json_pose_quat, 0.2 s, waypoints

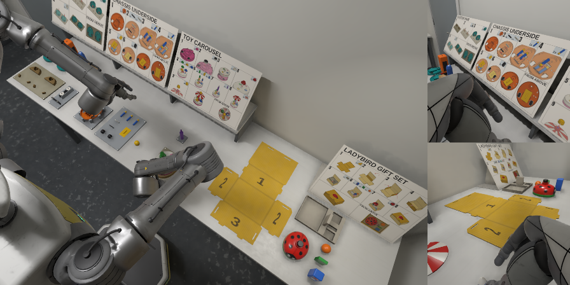R 496 -140 877, 56 16 -81, 28 -96 1, 13, tips 15 30 134, 17 71 135, 7 47 80, -11 43 72. L 602 204 1142, 55 -27 -79, -44 -90 0, 15, tips 15 -29 134, 16 -73 135, 7 -47 80, -11 -43 71. Base. Camera 201 -449 2015, 41 24 -88, 57 -82 4
{"right": {"position": [0.496, -0.140, 0.877], "rotation": [0.040, -0.942, -0.136, -0.304], "gripper": 0.013, "thumb": [0.015, 0.030, 0.134], "index": [0.017, 0.071, 0.135], "middle": [0.007, 0.047, 0.080], "ring": [-0.011, 0.043, 0.072]}, "left": {"position": [0.602, 0.204, 1.142], "rotation": [0.074, 0.922, -0.212, 0.316], "gripper": 0.015, "thumb": [0.015, -0.029, 0.134], "index": [0.016, -0.073, 0.135], "middle": [0.007, -0.047, 0.080], "ring": [-0.011, -0.043, 0.071]}, "base": [0.000, 0.000, 0.000]}

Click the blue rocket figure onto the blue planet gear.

{"right": {"position": [0.497, -0.141, 0.868], "rotation": [0.043, -0.943, -0.133, -0.303], "gripper": 0.012, "index": [0.016, 0.071, 0.135], "ring": [-0.011, 0.044, 0.071]}, "left": {"position": [0.603, 0.203, 1.142], "rotation": [0.072, 0.922, -0.212, 0.316]}}
